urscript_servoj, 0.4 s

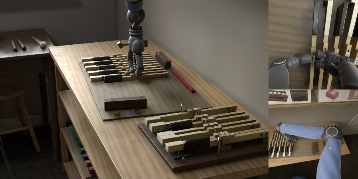R joints 99 26 -113 95 -71 6 73, 799 -109 36, 0 0 -100, 9 100 0, 6, tips 0 -15 159, 15 13 160, -15 13 160. Torso joints 678. Base. Camera 173 -1884 714, 30 88 -37, 94 -33 -1
servoj([1.7351, 0.4615, -1.9717, 1.6611, -1.2326, 0.1084, 1.2785])
rq_move(245)
set_thumb([0.000, -0.015, 0.159])
set_index([0.015, 0.013, 0.160])
set_middle([-0.015, 0.013, 0.160])
set_torso([0.678])
set_base([0.000, 0.000, 0.0000])

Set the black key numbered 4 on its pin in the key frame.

servoj([1.7443, 0.4661, -1.9659, 1.6676, -1.2415, 0.1147, 1.2799])
rq_move(255)
set_thumb([0.000, -0.007, 0.155])
set_index([0.015, 0.007, 0.157])
set_middle([-0.015, 0.007, 0.157])
set_base([0.000, 0.000, -0.0002])
